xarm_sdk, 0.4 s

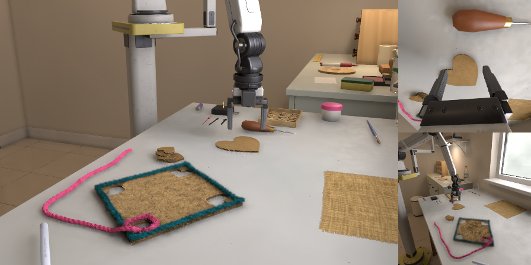R 506 106 792, 0 0 -100, 45 89 0, 68. Camera 1305 -380 1068, -87 39 -30, 41 91 0
arm.set_servo_cartesian([505.8, 105.7, 792.3, -180.0, 0.1, 153.2])
arm.set_gripper_position(850)

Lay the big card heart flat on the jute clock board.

arm.set_servo_cartesian([506.6, 104.8, 781.9, -179.9, 0.0, 153.3])
